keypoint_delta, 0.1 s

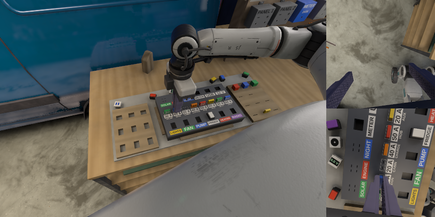R 51 441 329, 1 100 0, 27 0 -96, 6. L -484 229 -14, 0 100 0, 77 0 64, 128. Base. Head -28 54. Camera 504, 0 80 59, 100 0 0

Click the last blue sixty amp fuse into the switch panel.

R500499500496500513503500488 L500500500 B500500500 E500500
